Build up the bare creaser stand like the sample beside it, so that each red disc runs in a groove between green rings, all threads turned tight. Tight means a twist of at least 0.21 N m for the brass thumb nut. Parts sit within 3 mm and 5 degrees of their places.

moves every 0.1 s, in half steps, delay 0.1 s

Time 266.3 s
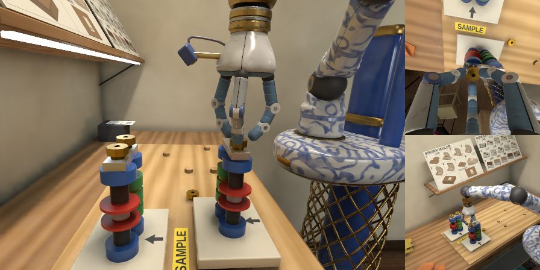C514 R517521340500600500519500598030t500477645i520511645m480511645e587449381

R500498500501386499500t500497501i503502501m497502501
R499500501500386500500t500497501i503502501
R499500501500386500500m498501501
R500500500500386500500e487486516
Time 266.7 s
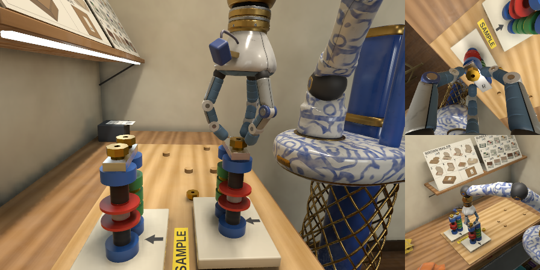C514 R517521340500600500439500580036t500474646i522513646m477513646e584445385

R500498500500388500500t500499500i501500500
R501500501501386499500
R500498500501386499500
R499500501500386500500
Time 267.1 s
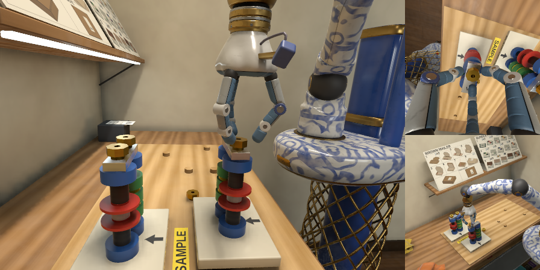C514 R517521340500600500400500508038t500473646i523513646m476514647e580442388

R499498501500388500500e487492516
R501498501501386499500
R501500499501388499500
R500500500500386500500
